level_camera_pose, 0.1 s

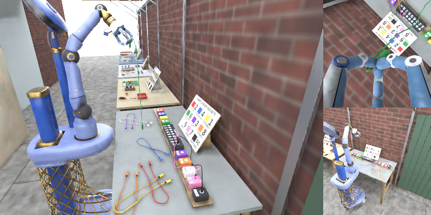R -189 77 1216, 67 71 -23, -10 38 92, 0, tips 0 -7 133, 6 4 130, -7 7 134. Base. Camera 1618, -1 38 92, 100 2 0
R453519554567571477490538592000t500500500i500500500m500500500 B500500500

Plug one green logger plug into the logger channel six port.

Rt500510492i492495494m513489488
